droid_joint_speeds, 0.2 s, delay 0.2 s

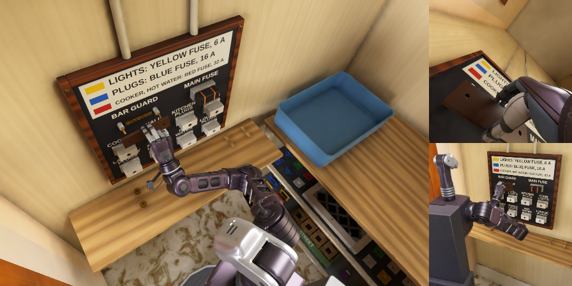R joints 35 37 -49 122 106 67 -98, 539 -151 1195, 96 -26 8, -8 2 100, 43, tips 11 -6 104, 20 49 106, 4 51 105, -9 36 47, -18 35 43. Torso joints 701. Base. Camera 95 136 1906, 31 -46 -83, -76 -65 8

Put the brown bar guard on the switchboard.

[0.03, 0.00, 0.04, 0.00, 0.03, -0.02, 0.05, 0.65, 0.003, -0.005, 0.000, 0.000, 0.000, 0.000, 0.000, 0.000, 0.000, 0.000, 0.000, 0.000, 0.000, 0.000, 0.000, 0.000, 0.000, 0.000, 0.00]
